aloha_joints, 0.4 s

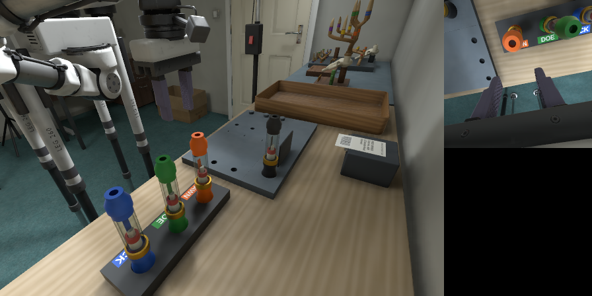R joints 68 111 -68 107 -63 104 -136, 657 -65 240, 0 0 -100, 4 -100 0, 48. Torso joints 541. Camera 947 -325 387, -50 68 -54, 82 57 -4
[1.181, 1.931, -1.180, 1.861, -1.097, 1.811, -2.367, 0.44, 0.541]

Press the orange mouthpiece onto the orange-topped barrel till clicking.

[1.305, 1.923, -1.098, 2.023, -1.027, 1.806, -2.307, 0.44, 0.540]
